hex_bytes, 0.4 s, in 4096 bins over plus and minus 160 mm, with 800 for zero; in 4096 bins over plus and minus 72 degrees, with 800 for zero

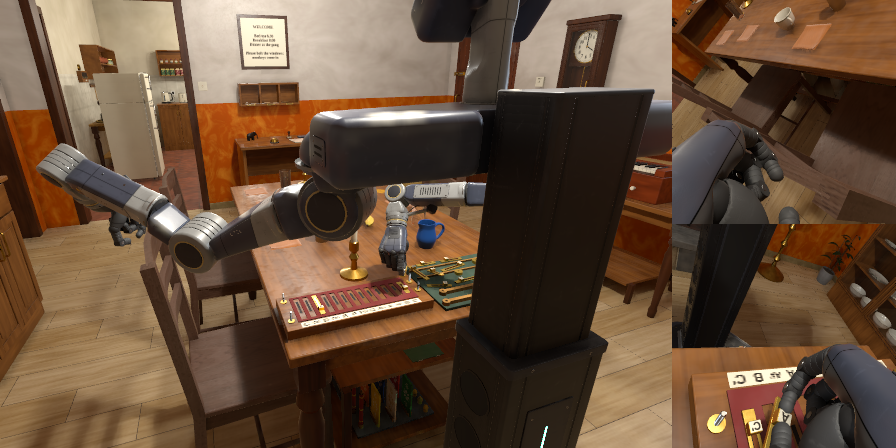R 182 535 969, 12 99 -12, -35 -7 -94, 2, tips 18 34 106, 20 56 108, 7 45 63, -10 42 56, -22 42 51. L -487 361 827, 0 100 0, -16 0 -99, 13, tips 17 -27 107, 17 -67 108, 6 -43 74, -10 -40 66, -21 -39 60. Base. Camera 1375, -1 36 93, 100 1 0

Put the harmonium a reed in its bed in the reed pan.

5FDA4F85887F898489FFF8008008008008008008008008008008008008008008007FB802803800800800DC6800800800800800800800800800800800800800800800800800800
